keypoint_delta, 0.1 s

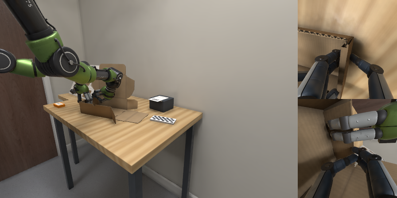R -345 258 908, -79 44 43, -39 -90 20, 0, tips 0 14 133, 12 19 151, -12 19 152. L -395 295 864, 19 98 -6, -92 20 34, 4, tips 0 12 144, 12 -8 146, -12 -9 146. Base. Camera 325, 0 28 96, 100 0 0

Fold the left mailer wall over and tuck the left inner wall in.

R491495503506509498505510499t500499500i500462482m500462481 L500500502505500497497502501t500501500i500499500m500499500 B500500500
